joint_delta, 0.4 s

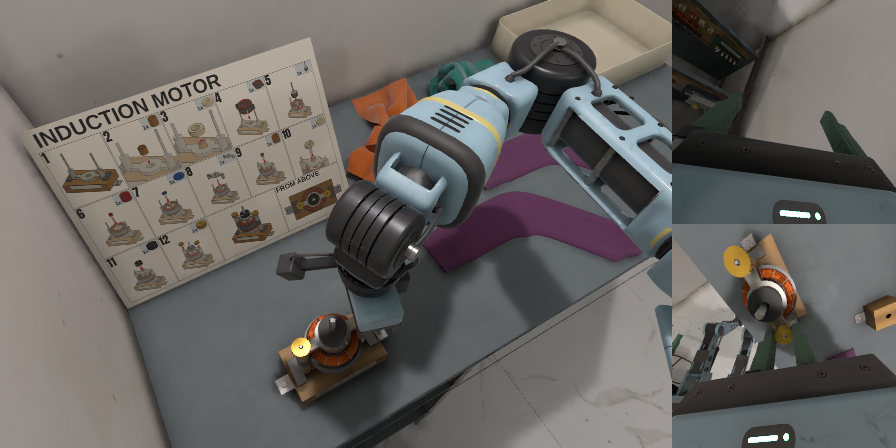R joints 112 65 -84 125 -90 93 38, 410 -286 948, 1 1 -100, 38 -93 0, 24. L joints -37 7 -8 127 -1 -25 0, 172 197 652, 63 -16 -76, 18 98 -6, 110. Torso joints 414. Base. Camera 411 -63 1507, 8 -54 -84, -99 -15 0

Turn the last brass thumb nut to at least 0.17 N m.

R490502504503497499980496 L500500500495500503500500 T502 B500500500
